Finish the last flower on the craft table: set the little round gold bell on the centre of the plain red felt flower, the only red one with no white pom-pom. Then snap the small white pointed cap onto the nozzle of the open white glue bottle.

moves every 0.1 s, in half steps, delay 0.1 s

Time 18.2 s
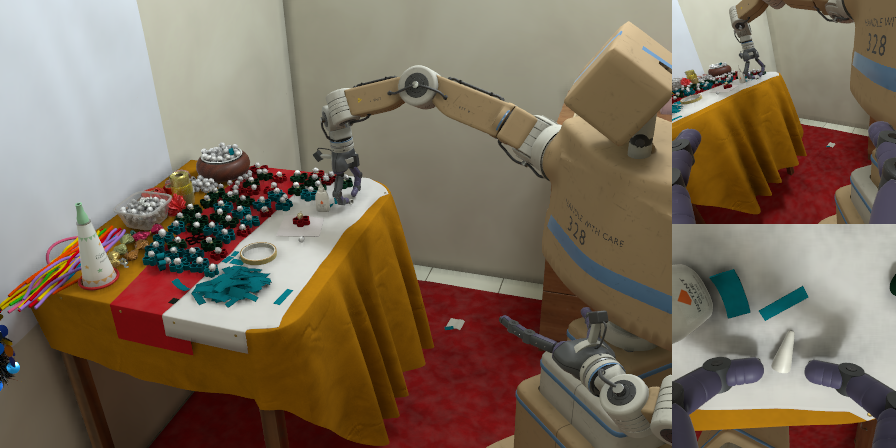C529 R494716666506600497548500588028t500478630i500522631e541634642 L575684488477507597597513522126t500575646i500426647e646696413

R502510500
hold
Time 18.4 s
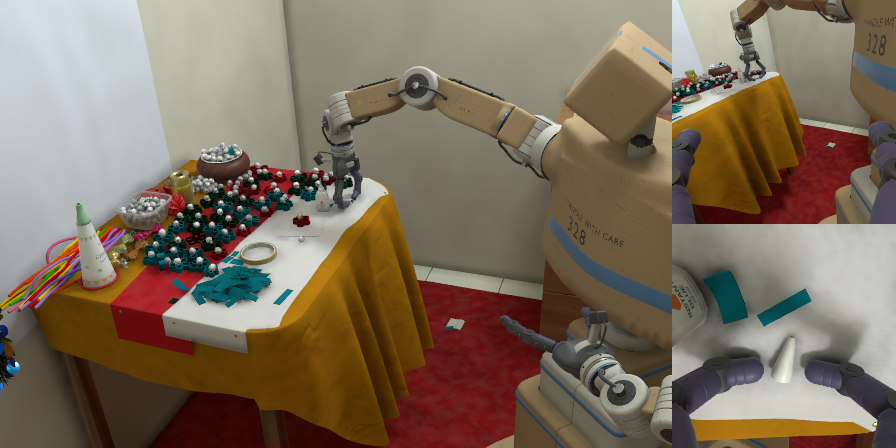C529 R494717666506600497548500588027t500478629i500522630e541634642 L575684488477507597597513522126t500575646i500426647e646696413

Rt500499501
Ri500500501
Rt500505501i500496501
R504504499
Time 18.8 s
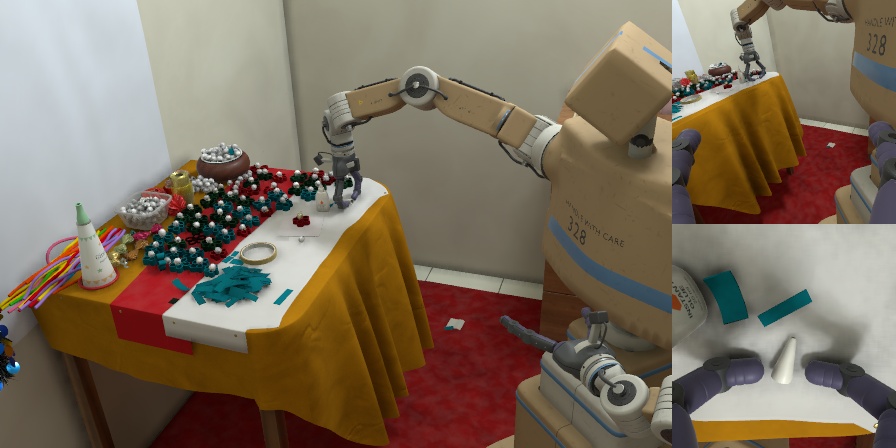C529 R494717666506600497548500588027t500478629i500522630e541634642 L575684488477507597597513522126t500575646i500426647e646696413

R506504501i500496501
Ri500496501
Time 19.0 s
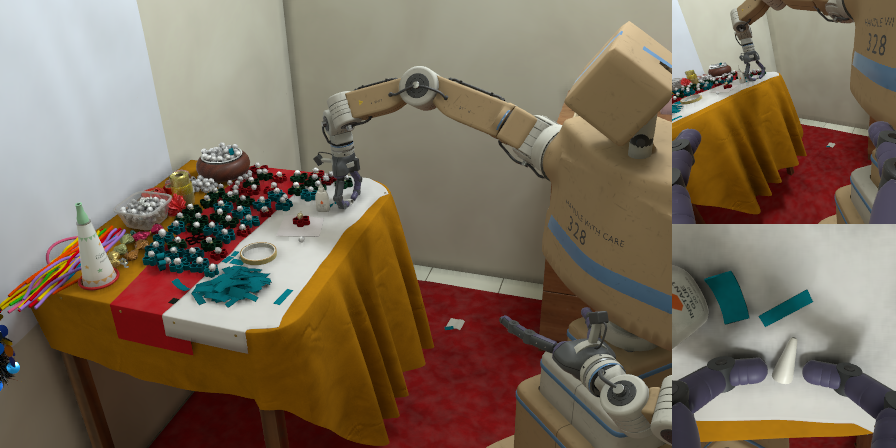C529 R494717666506600497548500588020t500482629i500519630e541634642 L575684488477507597597513522126t500575646i500426647e646696413

Rt500502501i500496501
Ri500496501
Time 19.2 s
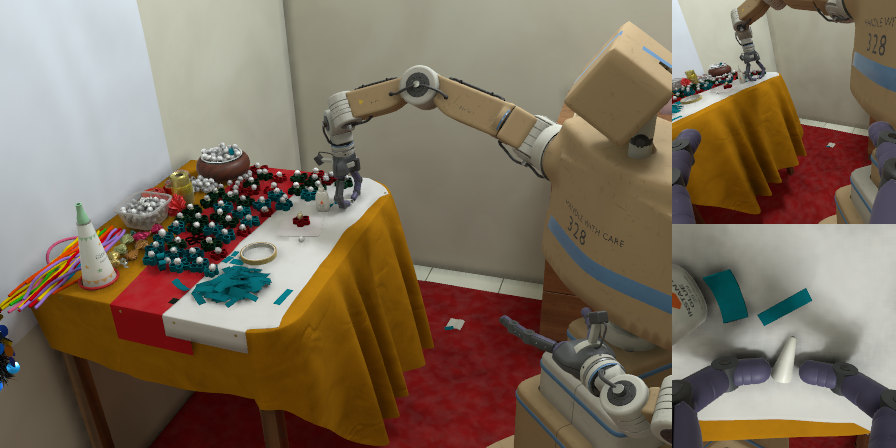C529 R494717666506600497548500588017t500483630i500517630e541634643 L575684488477507597597513522126t500575646i500426647e646696413

Rt500503500i500495500
Rt500503500i500495500
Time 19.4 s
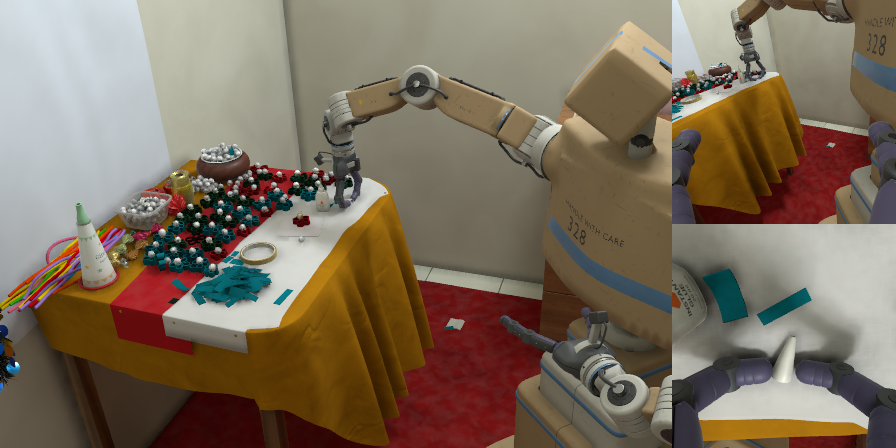C529 R494717666506600497548500588013t500484630i500515630e541634643 L575684488477507597597513522126t500575646i500426647e646696413

Rt500503500i500495500
Rt500499500i500499500
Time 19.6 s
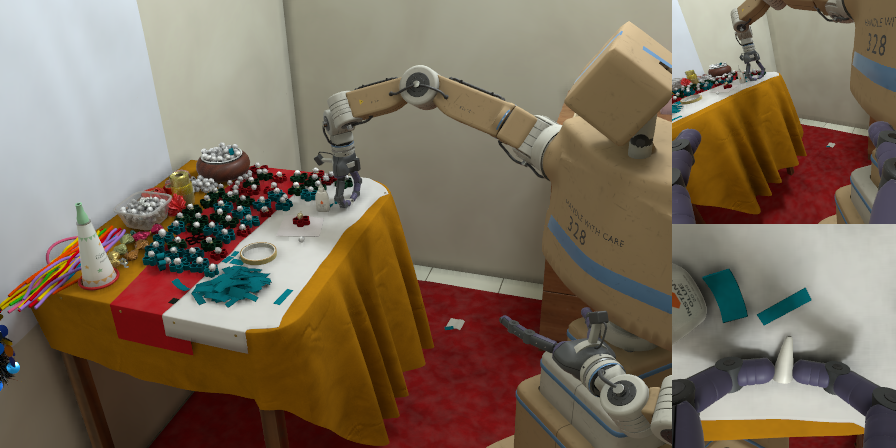C529 R494717666506600497548500588010t500486629i500512630e541634643 L575684488477507597597513522126t500575646i500426647e646696413

Rt500501499i500497498
Ri500496498
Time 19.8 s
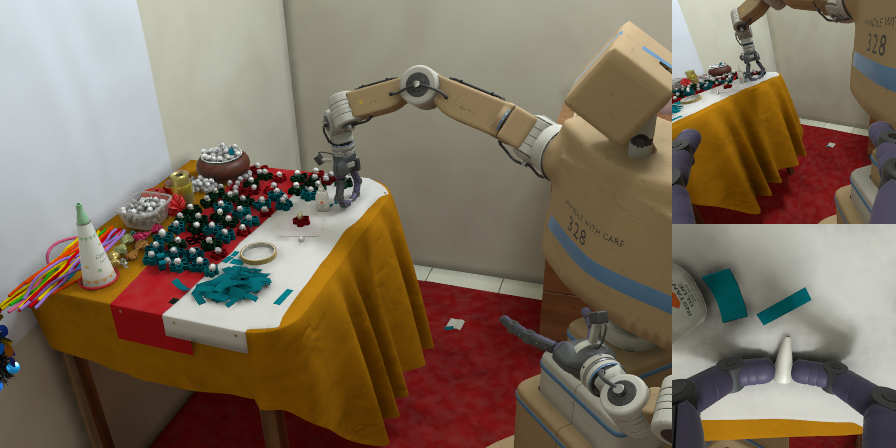C529 R494717666506600497548500588009t500486629i500512630e541634643 L575684488477507597597513522126t500575646i500426647e646696413

Rt500503499
hold
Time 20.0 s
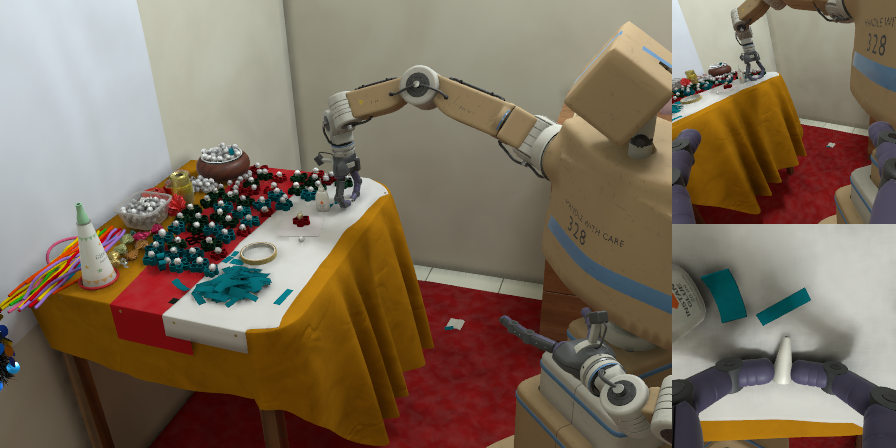C529 R494717666506600497548500588009t500486629i500511629e541634643 L575684488477507597597513522126t500575646i500426647e646696413

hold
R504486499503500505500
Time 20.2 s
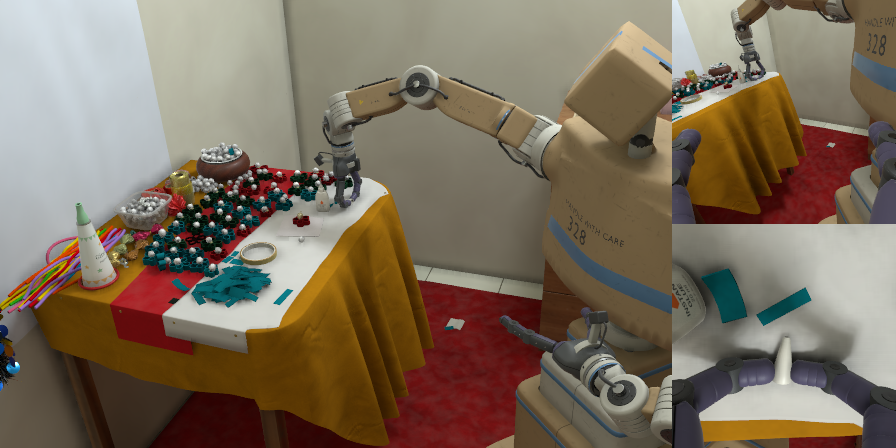C529 R494718666506600497548500588008t500486629i500511629e541634643 L575684488477507597597513522126t500575646i500426647e646696413

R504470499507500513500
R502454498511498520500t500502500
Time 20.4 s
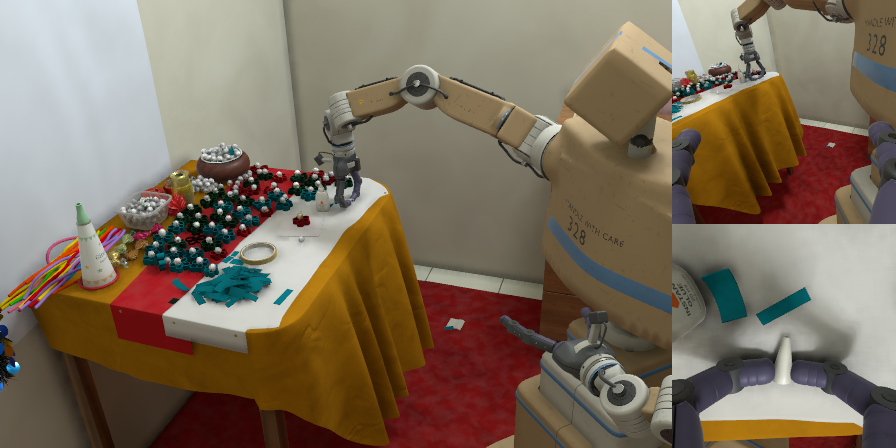C529 R494716666503600498548500588009t500486629i500511630e545630645 L575684488477507597597513522126t500575646i500426647e646696413

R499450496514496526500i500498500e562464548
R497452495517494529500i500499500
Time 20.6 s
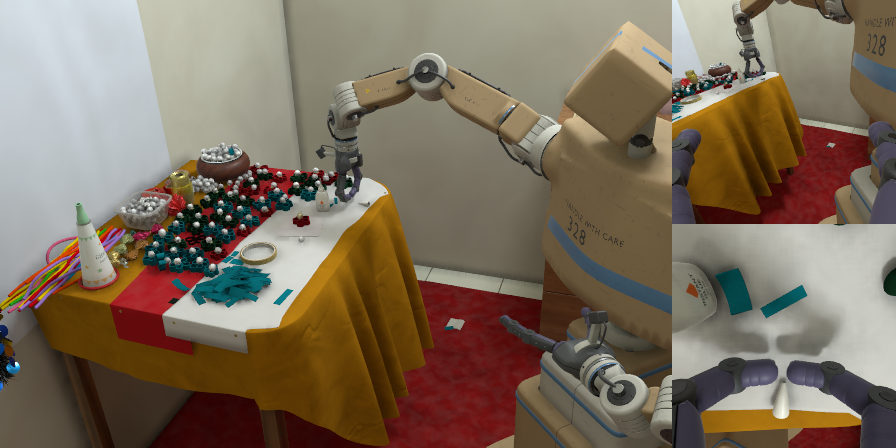C529 R493711666495600502547500588004t500488629i500509629e551626650 L575684489477507597597513522126t500575646i500426647e646696413

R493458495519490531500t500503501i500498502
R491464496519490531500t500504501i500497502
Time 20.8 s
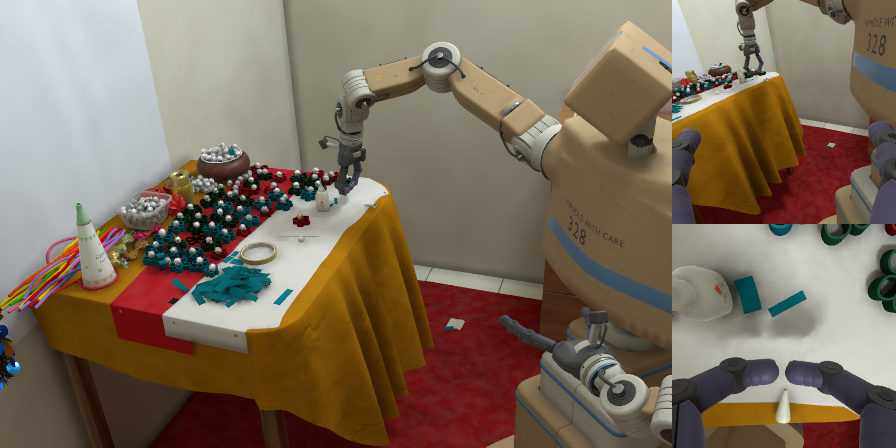C529 R493706666484598508545500589003t500488629i500508629e558625655 L575684489477507597597513522126t500575646i500426647e646696413

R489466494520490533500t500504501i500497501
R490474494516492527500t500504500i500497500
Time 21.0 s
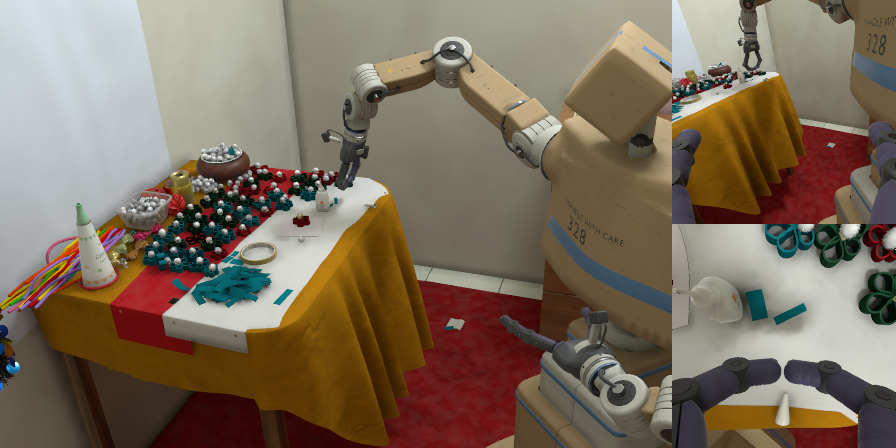C529 R491702666473595514542498591000t500491630i500507631e564625660 L575684488477507597597513522126t500575646i500426647e646696413

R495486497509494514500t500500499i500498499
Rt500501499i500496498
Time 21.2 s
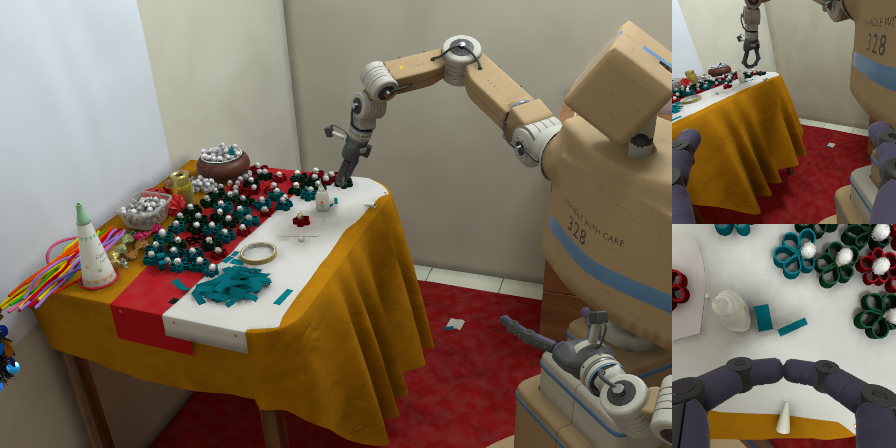C529 R490699665464592519539497592000t500493630i500506631e567625661 L575684489477507597597513522126t500575646i500426647e646696413

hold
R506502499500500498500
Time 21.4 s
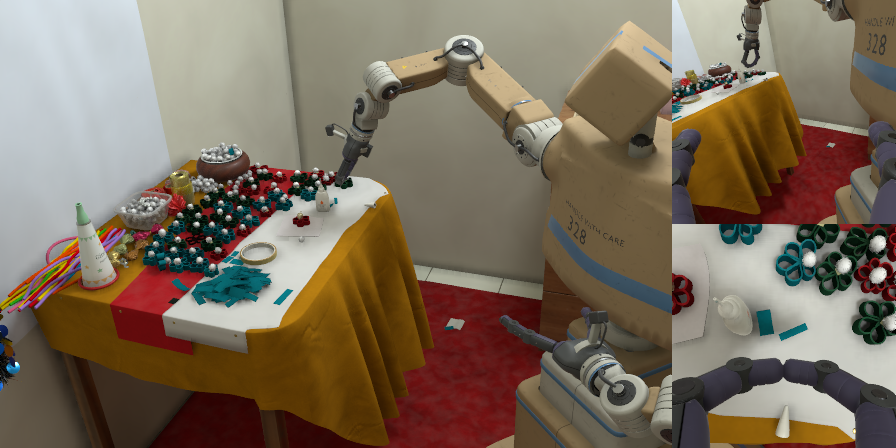C529 R489699666464591519539496592000t500492630i500505631e567625661 L575684488477507597597513522126t500575646i500426647e645696413

R520508496493504489500t500498500i500502499
R535512490487508478500t500491500i500510500
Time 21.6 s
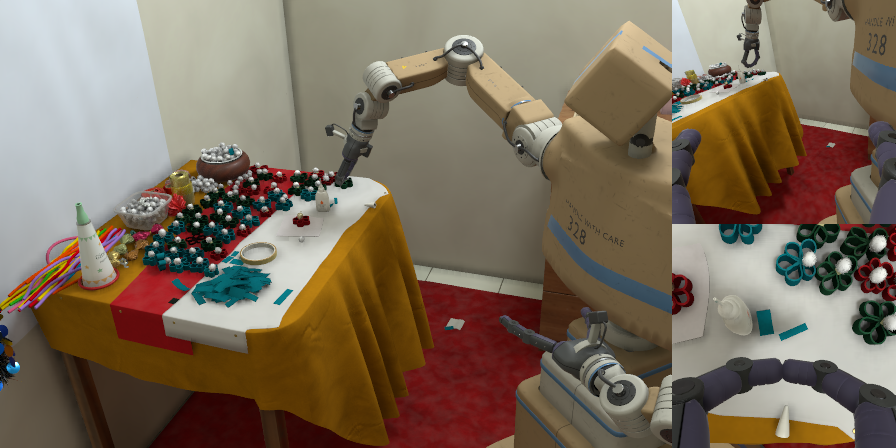C529 R490700665465592518539496592000t500492630i500505631e566625661 L575684489477507597597513522126t500575646i500426647e646696413

R546516486481512471500t500487501i500515500
R548518485480512467500
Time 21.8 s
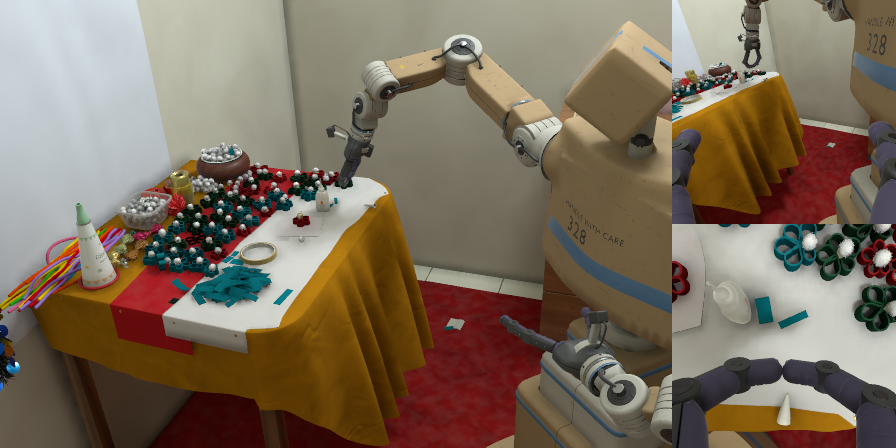C529 R494701664474595514542498591008t500486630i500510630e565624659 L575684489477507597597513522126t500575646i500426647e646696413

R550520485480512466500t500495500e468482468
R550520485480512467500e468484468
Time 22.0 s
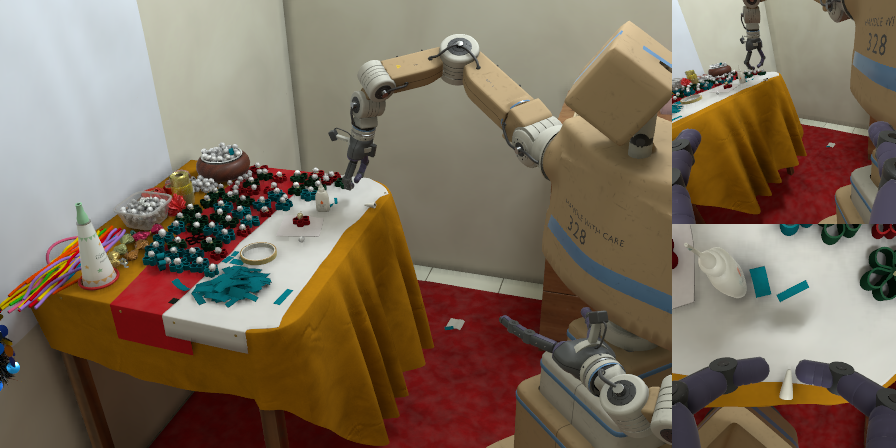C529 R499703662486599508546499589023t500479631i500519630e562623657 L575684489477507597597513522126t500575646i500426647e646696413

R546518488483512471500
R537516492487510476500i500501500
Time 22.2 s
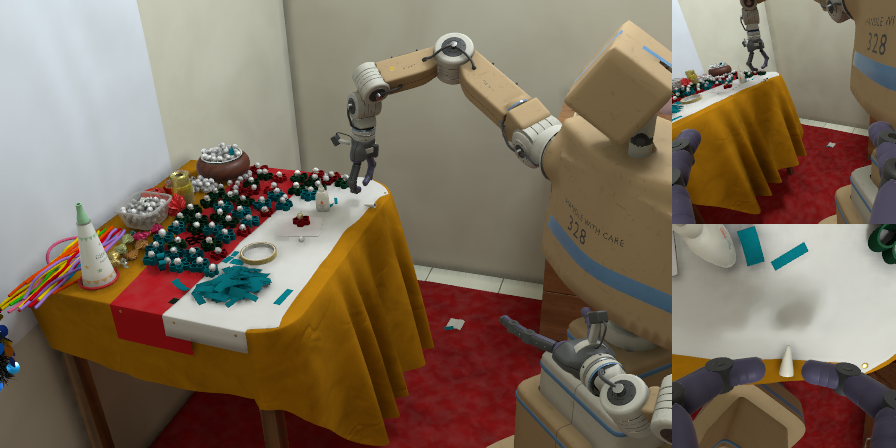C529 R504705660497600502549500587025t500479630i500520630e559622654 L575684488477507597597513522126t500575646i500426647e646696413

R523510495491506486500
hold
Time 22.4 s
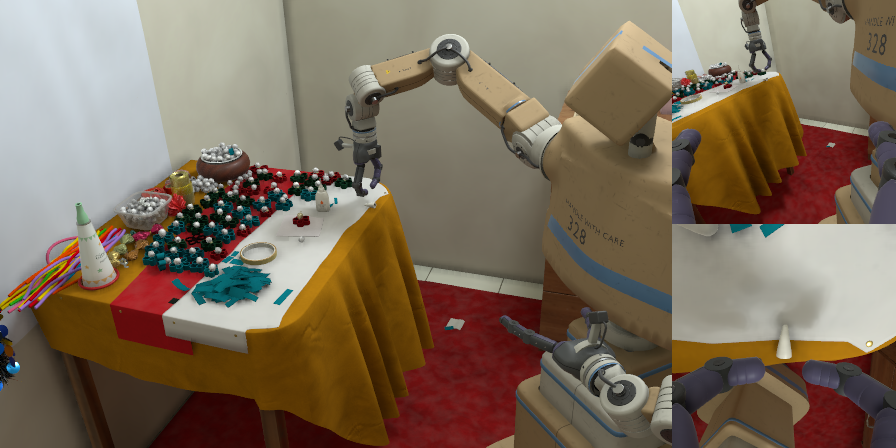C529 R508706659505600497552500585025t500479630i500521631e557622653 L575684488477507597597513522126t500575646i500426647e646696413

hold
hold
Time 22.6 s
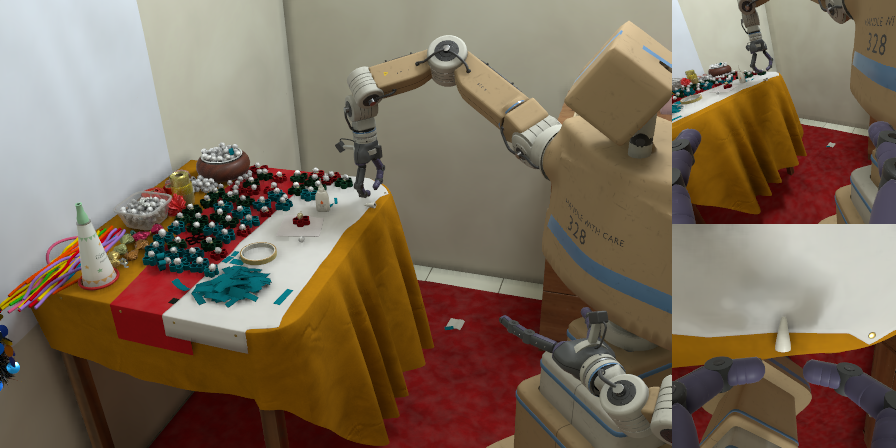C529 R508706659506600496553500585026t500479630i500521631e557623653 L575684488477507597597513522126t500575646i500426647e646696413

R504522499
R505544497
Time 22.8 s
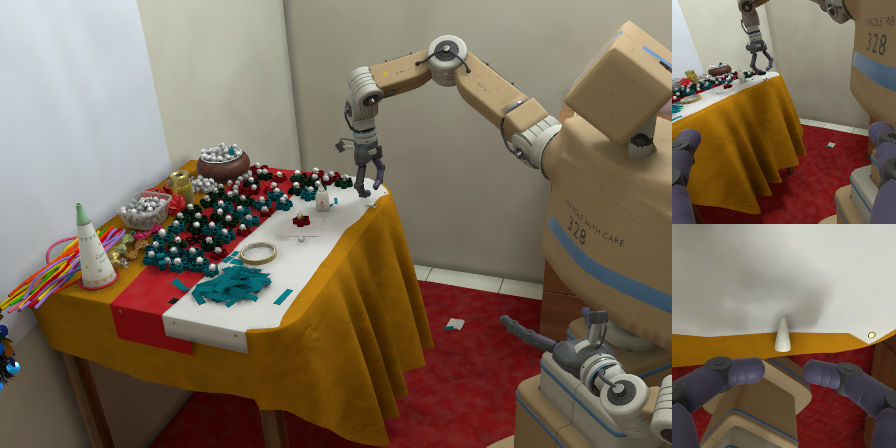C529 R508707659506600496553500585026t500479630i500521631e557623654 L575684488477507597597513522126t500575646i500426647e646696413

R505550497
R504540499
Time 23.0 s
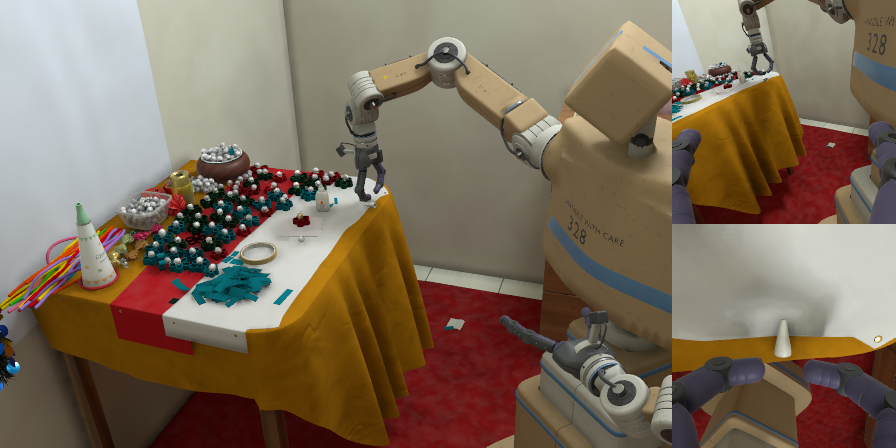C529 R509712659506600496553500585026t500479630i500521631e557626655 L575684488477507597597513522126t500575646i500426647e646696413

R502528500
R502520500
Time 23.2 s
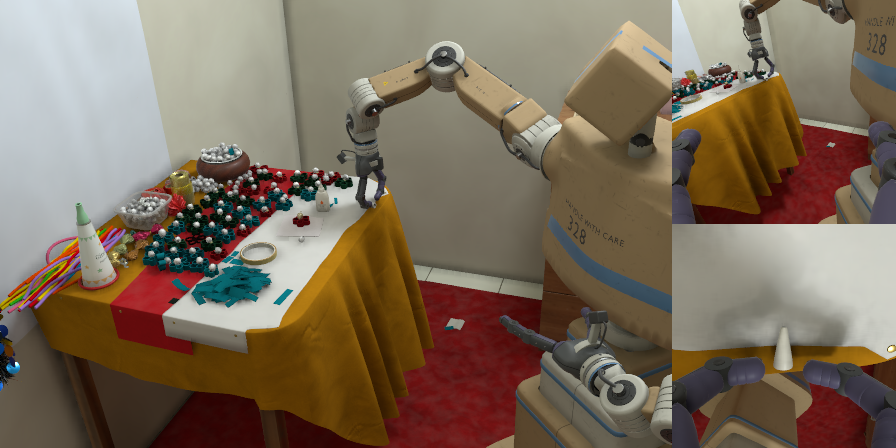C529 R509716659506600496553500585026t500479630i500521631e556628655 L575684489477507597597513522126t500575646i500426647e646696413

R502512500
hold
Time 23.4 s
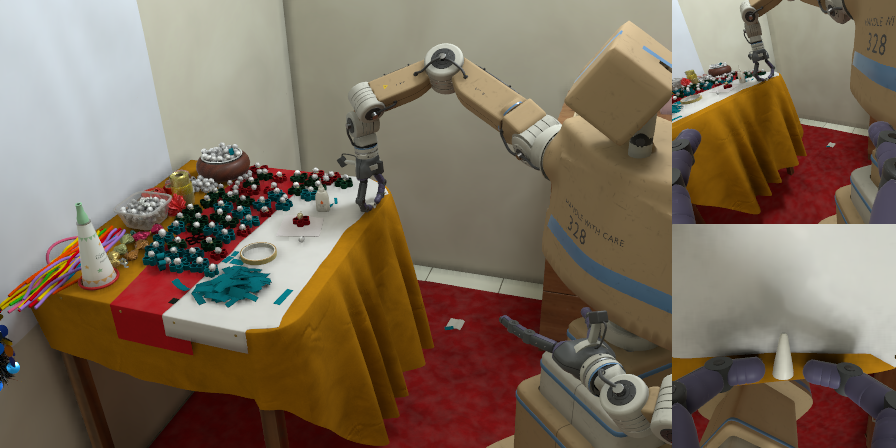C529 R509717659506600496552500585025t500479630i500521630e556628656 L575684488477507597597513522126t500575646i500426647e646696413

hold
Rt500504501i500496501
hold
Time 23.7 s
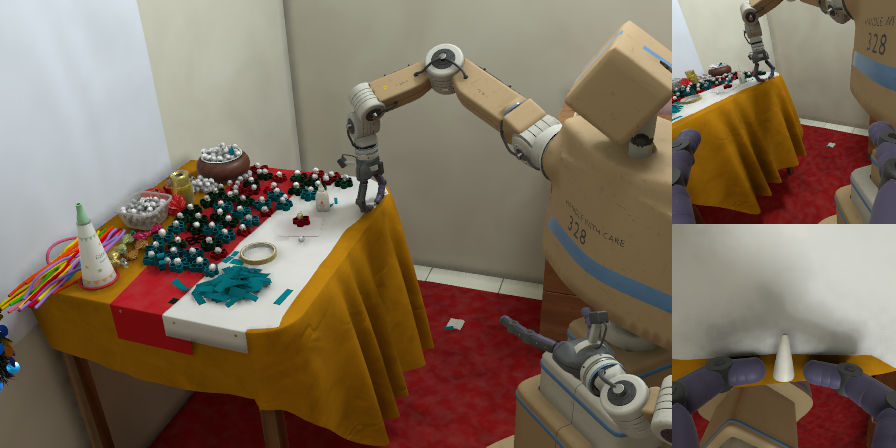C529 R508717659505600496552500585025t500479630i500521630e556628656 L575684488477507597597513522126t500575646i500426647e646696413

Rt500504500i500496500
Rt500503500i500495500
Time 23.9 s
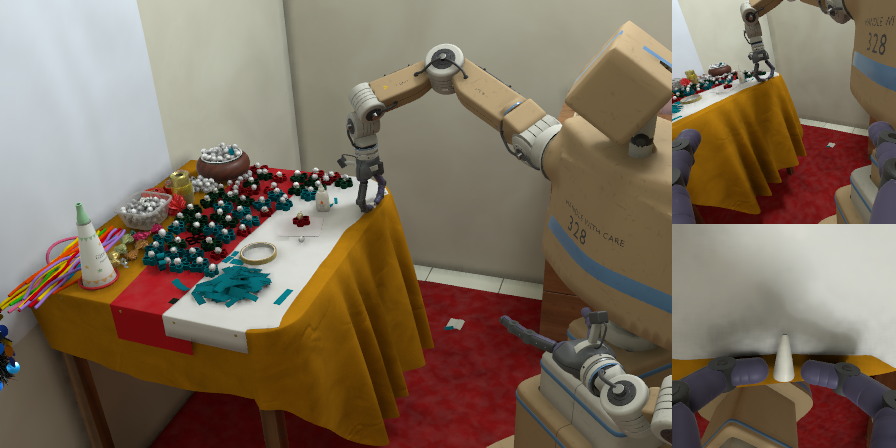C529 R508717659505600496552500585019t500482630i500518630e556628656 L575684488477507597597513522126t500575646i500426647e646696413

hold
Rt500502501i500496501
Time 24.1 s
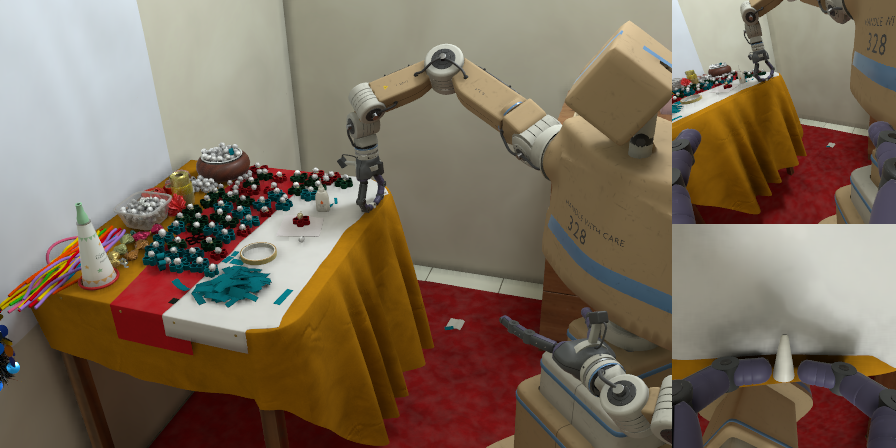C529 R508717659505600496552500585015t500484629i500516630e556628656 L575684488477507597597513522126t500575646i500426647e646696413

Rt500502501i500496501
R504504501t500503501i500496501
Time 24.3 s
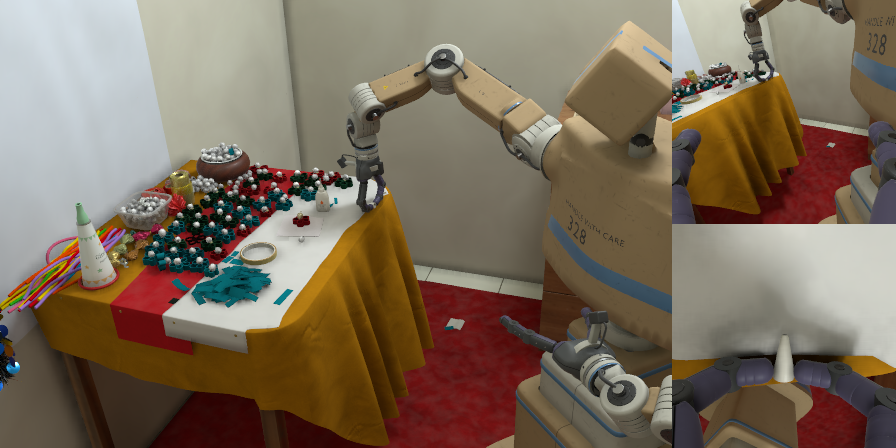C529 R508717659505600496552500585012t500485629i500514630e556628656 L575684488477507597597513522126t500575646i500426647e646696413

Rt500499500i500500501
Rt500500499i500498498
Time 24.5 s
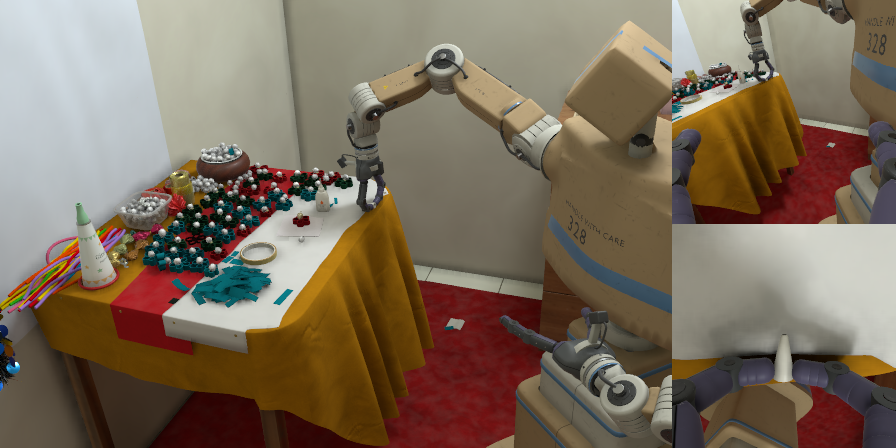C529 R509717659505600496552500585010t500486630i500512631e556628656 L575684488477507597597513522126t500575646i500426647e646696413

Rt500501498i500496497
R504504499t500502499i500496498
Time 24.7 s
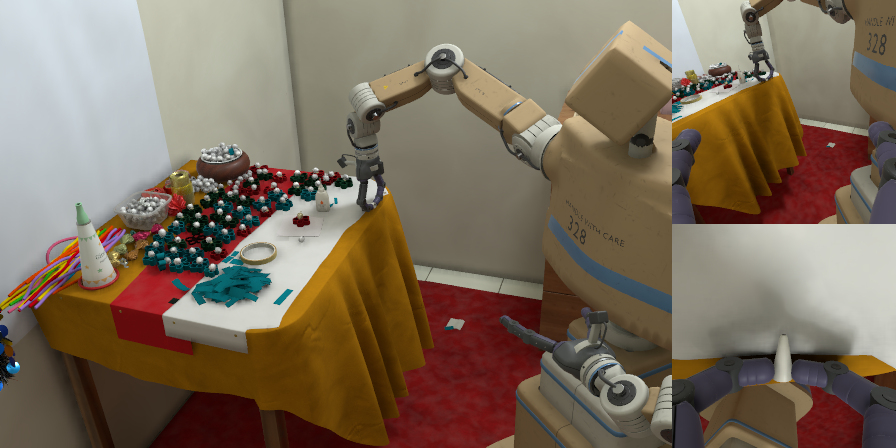C529 R509717659506600496552500585010t500485629i500512630e556628656 L575684488477507597597513522126t500575646i500426647e646696413

Ri500496499
Rt500502500
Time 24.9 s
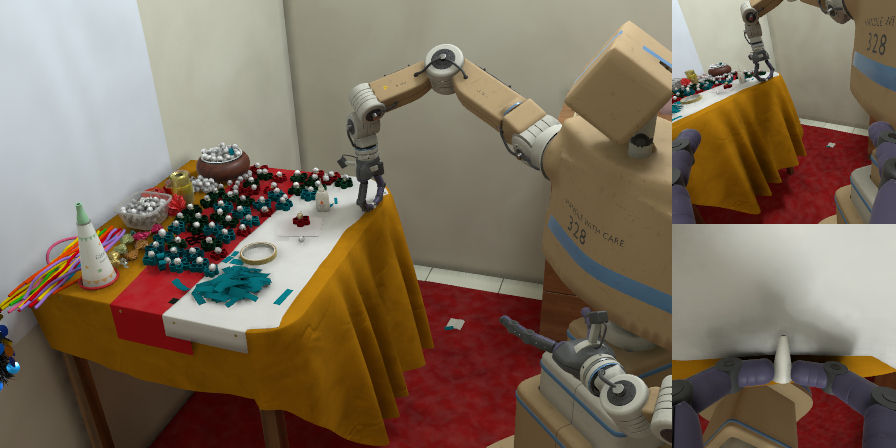C529 R509718659506600496552500585009t500486628i500511629e556628656 L575684488477507597597513522126t500575646i500426647e646696413

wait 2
R502500502500500502500
R498498502503500503500
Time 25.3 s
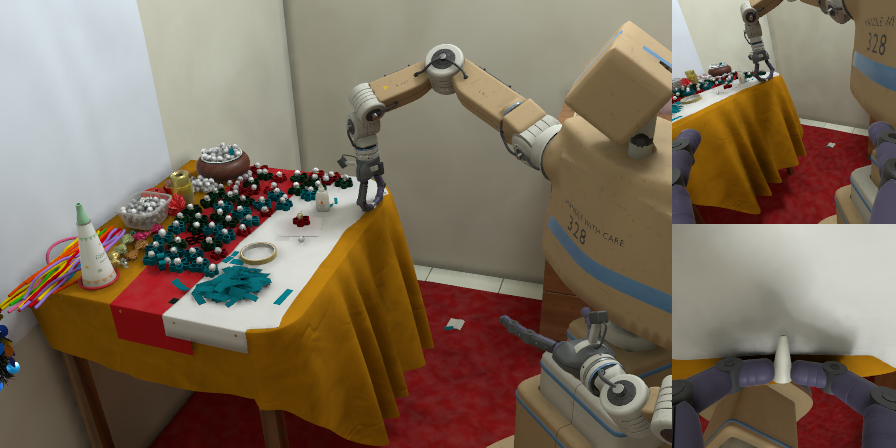C529 R509717659505600496552500585009t500486629i500511629e557628656 L575684488477507597597513522126t500575646i500426647e646696413

R493498506503500503500
R488498509503500503500i500498500
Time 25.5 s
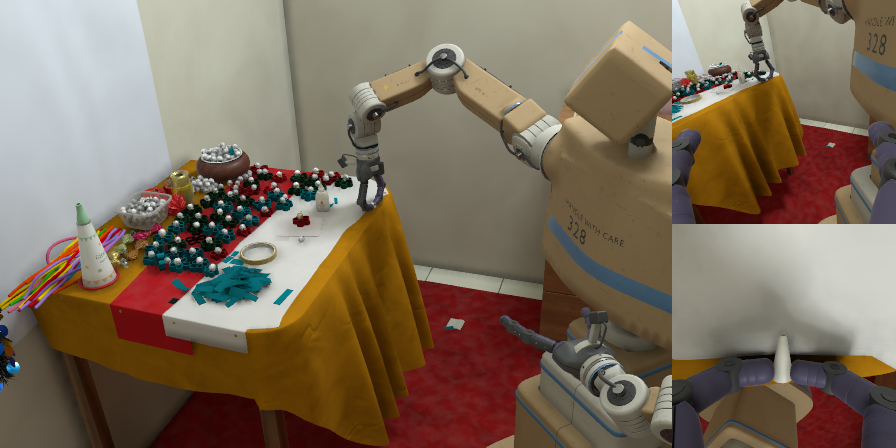C529 R508717659504600497552500585009t500486629i500511630e557628656 L575684489477507597597513522126t500575646i500426647e646696413

R481498515t500502500
R476498520501500504500i500498499
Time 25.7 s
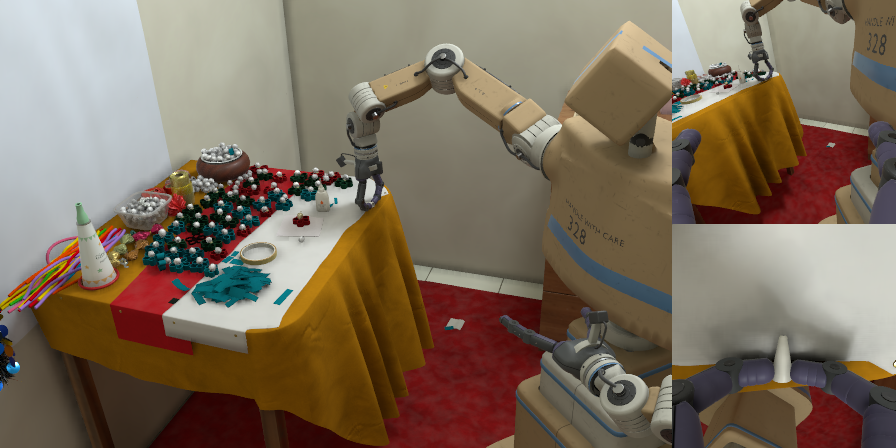C529 R506717660503600498553500585009t500486629i500512630e555628655 L575684488477507597597513522126t500575646i500426647e646696413

R472498521
R470500523i500497498
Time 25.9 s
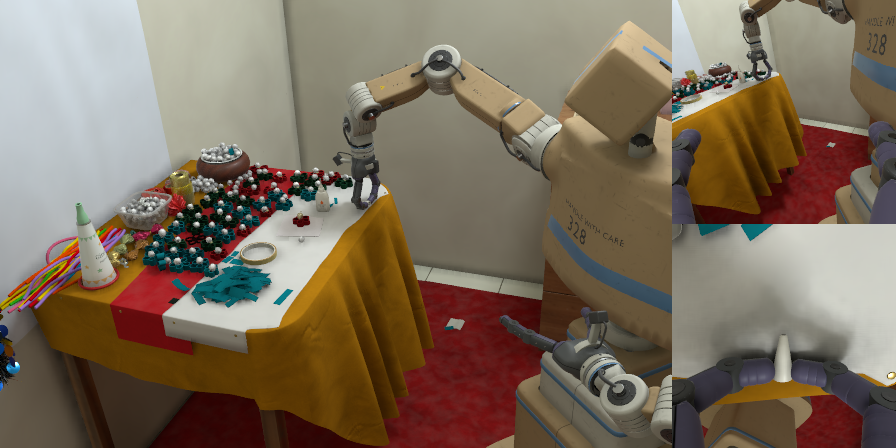C529 R504717663502600498553500585009t500486630i500512631e553628653 L575684488477507597597513522126t500575646i500426647e646696413

R470500521502500502500
R473500518
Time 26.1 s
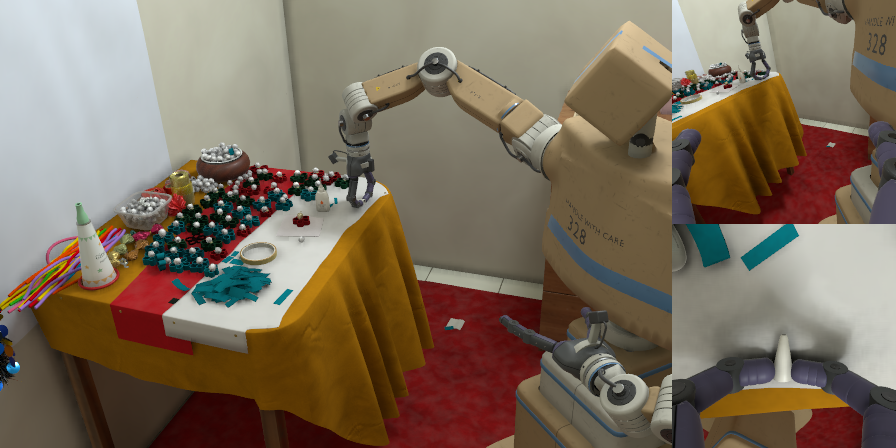C529 R500717665502600498552500585009t500486630i500512630e550629650 L575684489477507597597513522126t500575646i500426647e646696413

R479500515
R486500511
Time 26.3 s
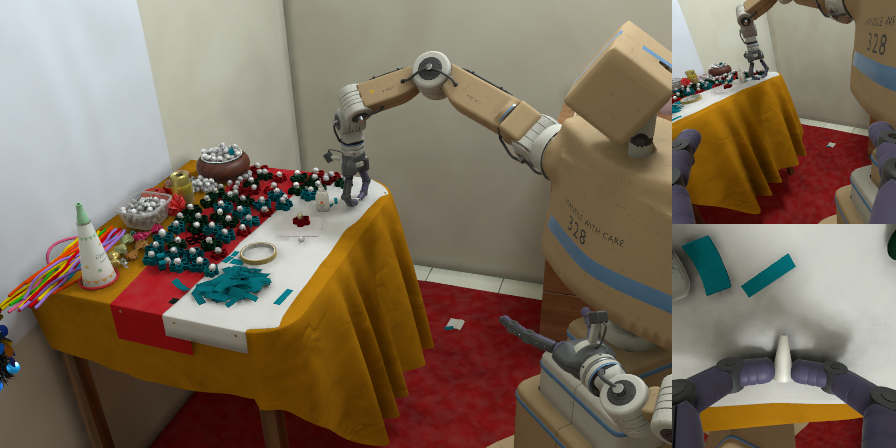C529 R497717667502600499553500585009t500486630i500512630e547630648 L575684488477507597597513522126t500575646i500426647e646696413

R493500506
R498500502
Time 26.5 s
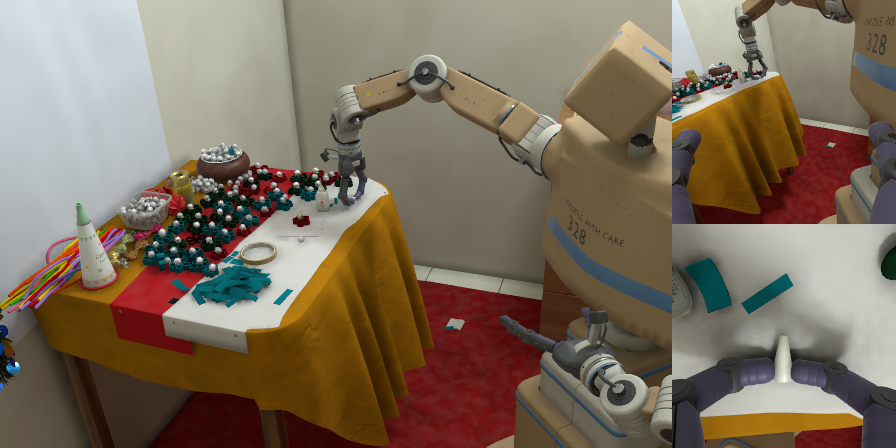C529 R496717668502600499552500585009t500486630i500512630e546631647 L575684488477507597597513522126t500575646i500426647e646696413

hold
hold
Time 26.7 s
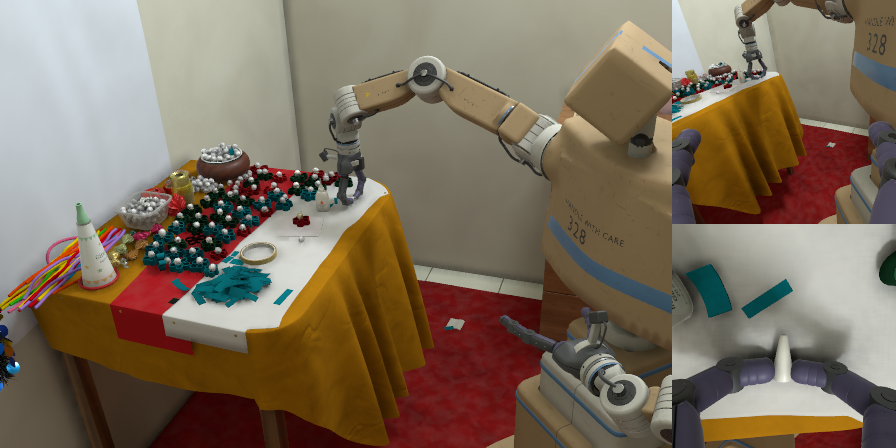C529 R496716668502600499552500585009t500486630i500512630e546631647 L575684488477507597597513522126t500575646i500426647e646696413

R504490499503500505500
R504478499506500509500
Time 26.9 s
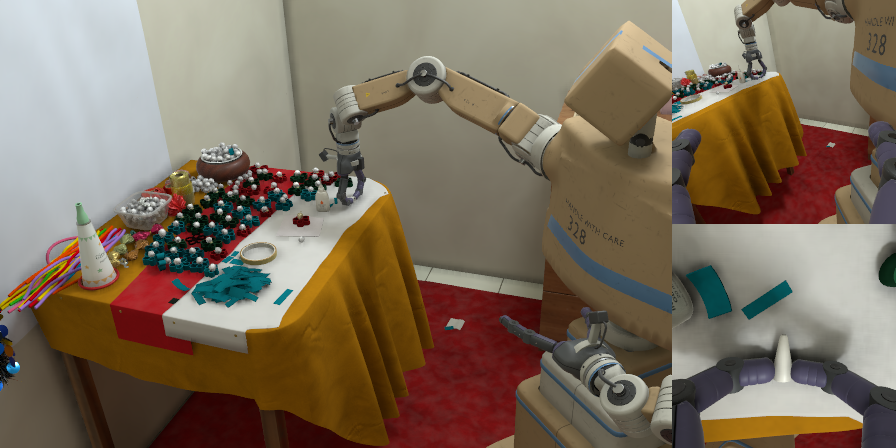C529 R495716668501600499552500585009t500486630i500512630e547630648 L575684488477507597597513522126t500575646i500426647e646696413

R504462499509498514500
R502454498511498520500
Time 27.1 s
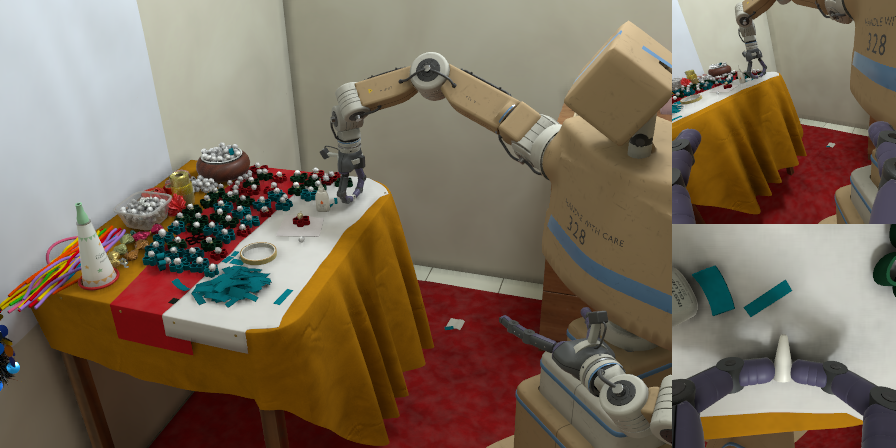C529 R496713668498600502552500585009t500486630i500512630e551627650 L575684489477507597597513522126t500575646i500426647e646696413

R497452495514496526500
R493460495518494527500e555488537
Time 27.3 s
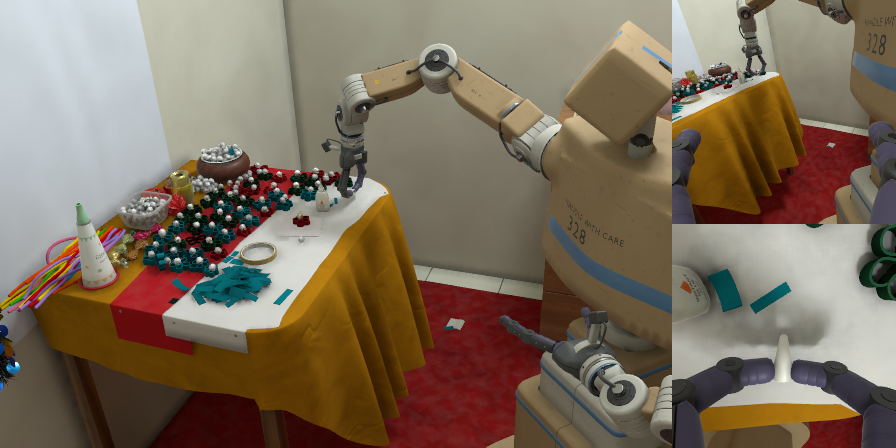C529 R495708668489599506552500586009t500486630i500512630e557624654 L575684488477507597597513522126t500575646i500426647e646696413

R490464494521490530500
R488468492521490530500
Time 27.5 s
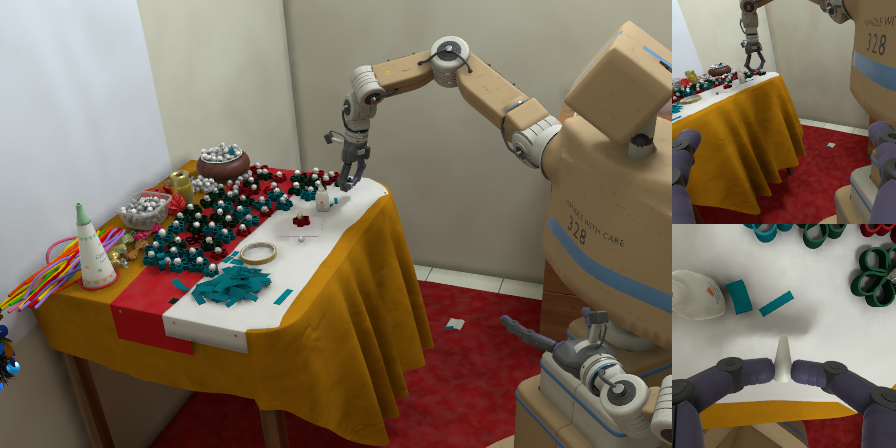C529 R494704668479597513549499587009t500486630i500512630e563624659 L575684488477507597597513522126t500575646i500426647e646696413

R488468492519490531500
R486470493521490530500
